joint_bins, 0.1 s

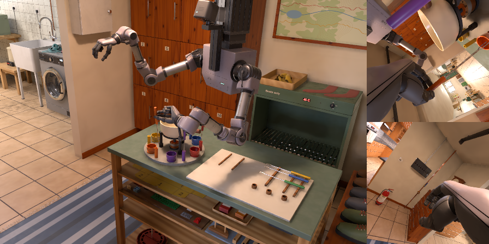R joints 60 26 100 28 -95 0, 644 -406 500, 46 -2 -89, 89 9 45, 30, tips 15 25 125, 22 69 125, 5 70 125, -11 40 66, -27 38 59. L joints 22 16 108 102 -80 -136, 542 90 288, 68 -74 -3, 73 68 -6, 7, tips 16 -35 124, 21 -58 125, 5 -57 125, -12 -43 56, -28 -40 51. Torso joints 731. Base. Camera 1297 1401 931, -52 -75 -41, -83 56 3

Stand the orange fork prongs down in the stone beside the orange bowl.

128 128 128 128 128 128 79 128 128 128 128 128 128 128 128 128 128 128 128 128 128 128 128 124 126 126 121 121 0 128 128 128 128 128 128 128 128 128 128 128 128 128 128 128 128 128 128 128
